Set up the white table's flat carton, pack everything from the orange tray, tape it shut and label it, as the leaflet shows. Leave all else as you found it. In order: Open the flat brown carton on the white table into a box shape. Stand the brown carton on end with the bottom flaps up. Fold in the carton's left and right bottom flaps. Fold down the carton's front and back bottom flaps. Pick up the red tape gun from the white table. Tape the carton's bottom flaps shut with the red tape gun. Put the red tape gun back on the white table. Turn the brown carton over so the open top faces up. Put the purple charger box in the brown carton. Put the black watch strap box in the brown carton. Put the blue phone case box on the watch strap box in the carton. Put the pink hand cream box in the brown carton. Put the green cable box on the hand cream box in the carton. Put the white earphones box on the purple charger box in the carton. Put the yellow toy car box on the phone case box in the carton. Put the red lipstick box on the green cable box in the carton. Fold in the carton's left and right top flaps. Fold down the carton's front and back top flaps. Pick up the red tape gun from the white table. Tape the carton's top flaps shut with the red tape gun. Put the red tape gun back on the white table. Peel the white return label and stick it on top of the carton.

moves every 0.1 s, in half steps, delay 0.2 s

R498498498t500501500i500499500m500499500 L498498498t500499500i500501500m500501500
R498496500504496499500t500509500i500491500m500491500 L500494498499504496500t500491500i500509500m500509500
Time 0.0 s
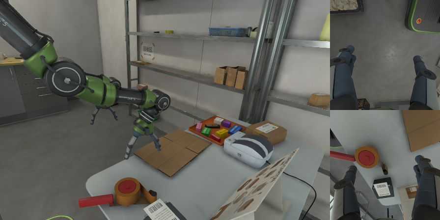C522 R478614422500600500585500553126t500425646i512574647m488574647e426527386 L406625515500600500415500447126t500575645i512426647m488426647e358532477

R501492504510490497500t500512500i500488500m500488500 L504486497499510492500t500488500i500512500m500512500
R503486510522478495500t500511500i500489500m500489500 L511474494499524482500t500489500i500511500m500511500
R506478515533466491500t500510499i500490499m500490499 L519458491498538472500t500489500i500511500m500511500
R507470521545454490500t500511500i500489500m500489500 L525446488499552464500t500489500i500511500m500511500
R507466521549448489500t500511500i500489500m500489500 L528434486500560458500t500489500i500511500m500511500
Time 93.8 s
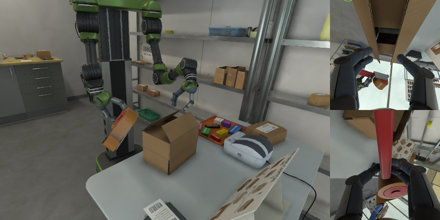C522 R454583445582553479555416504015t500484645i512517646m488516646e390575531 L519585486458585468572510432054t500536645i512465646m488465647e491570585

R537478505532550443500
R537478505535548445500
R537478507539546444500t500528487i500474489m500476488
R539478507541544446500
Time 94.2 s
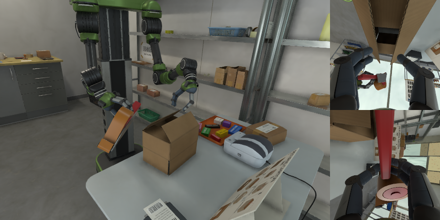C522 R460580444587532462524406477015t500484645i512517646m488515645e387578538 L519585486458585468572510432054t500536645i512465646m488465647e491570585

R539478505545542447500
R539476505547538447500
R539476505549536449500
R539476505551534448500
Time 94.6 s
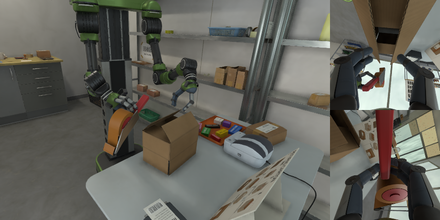C522 R466576444583517446488412454016t500483645i512516646m488515645e386579542 L519585486458585468572510432054t500536645i512465646m488465647e491570585

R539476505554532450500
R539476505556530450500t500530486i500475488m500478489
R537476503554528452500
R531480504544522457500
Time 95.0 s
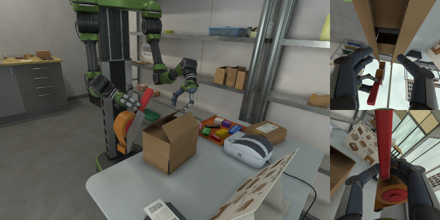C522 R473573444575512435456437437016t500483645i512516646m488515645e387579544 L519585486458585468572510432054t500536645i512465646m488465647e491570585

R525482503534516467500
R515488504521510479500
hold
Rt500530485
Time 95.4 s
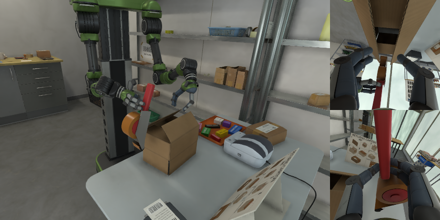C522 R478570444570513429436466431016t500483646i512516646m488515645e387579545 L519585486457585468572510432054t500536645i512465646m488465647e491570585

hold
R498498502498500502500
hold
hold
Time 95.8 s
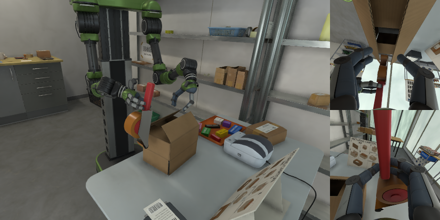C522 R478570444569513429434470431015t500483646i512516646m488515645e387579545 L519585486458585468572510432054t500536645i512465646m488465647e491570585

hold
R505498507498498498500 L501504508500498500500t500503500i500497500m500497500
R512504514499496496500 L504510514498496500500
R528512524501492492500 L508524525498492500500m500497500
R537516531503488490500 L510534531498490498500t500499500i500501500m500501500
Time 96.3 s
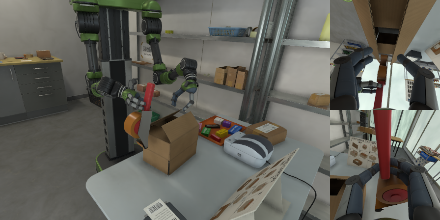C522 R478570444569513429434470431015t500483646i512516646m488515645e387579545 L519585486458585468572510432055t500537645i512465646m488465647e491570585

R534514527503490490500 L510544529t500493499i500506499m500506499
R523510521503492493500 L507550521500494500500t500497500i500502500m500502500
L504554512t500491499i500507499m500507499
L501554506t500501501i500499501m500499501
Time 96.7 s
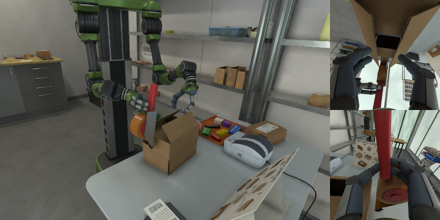C522 R483572448573510433437474427015t500483646i512516646m488515645e387579546 L521589489459584465575509435056t500537645i512464646m488464646e489572590

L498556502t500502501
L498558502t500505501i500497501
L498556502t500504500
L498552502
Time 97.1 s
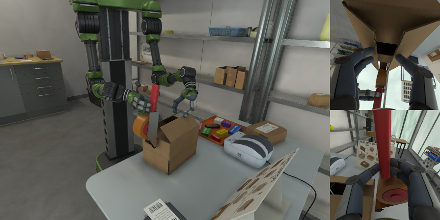C522 R485573449574510434437476426015t500483646i512516646m488515645e387579546 L521599490459584465576510436052t500535646i512465647m488466647e487574593

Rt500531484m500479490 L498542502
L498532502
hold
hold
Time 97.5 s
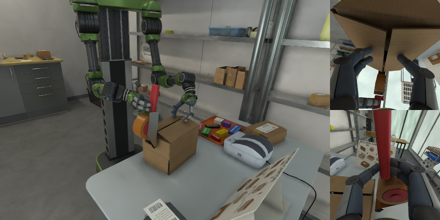C522 R484573449574510434438476426015t500483646i512516646m488515645e388579546 L521605490459584464576510436053t500536645i512466646m488466647e487574594

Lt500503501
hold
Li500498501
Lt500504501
